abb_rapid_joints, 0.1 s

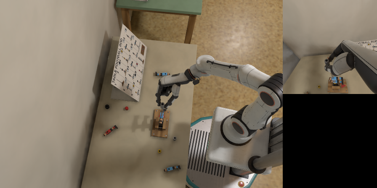R joints 39 -5 143 -86 -66 128, 464 -20 389, 10 71 -70, 99 -13 1, 4, tips 23 48 177, 23 83 179, 9 64 89, -15 61 79, -31 59 72. Torso joints 589. Base. Camera 404 454 1759, 12 -34 -93, -97 -25 -4
MoveAbsJ [39.2,-4.7,142.7,-86.3,-65.8,127.9], vmax, fine, tool0;
g_MoveTo 3.6;
Set_thumb [23.0,48.3,176.8];
Set_index [23.4,83.0,178.6];
Set_middle [9.1,63.5,88.8];
Set_ring [-14.6,60.8,79.4];
Set_little [-31.1,59.1,72.4];
Set_torso [589.0];
Set_base [0.0,0.0,0.0];

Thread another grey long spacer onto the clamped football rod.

MoveAbsJ [39.3,-3.9,142.8,-85.8,-65.5,126.7], vmax, fine, tool0;
g_MoveTo 0.0;
Set_thumb [25.5,66.6,171.5];
Set_index [25.9,64.6,172.3];
Set_middle [9.1,63.0,89.4];
Set_ring [-14.6,60.9,79.3];
Set_little [-30.3,58.9,72.9];
Set_base [0.0,0.2,0.0];
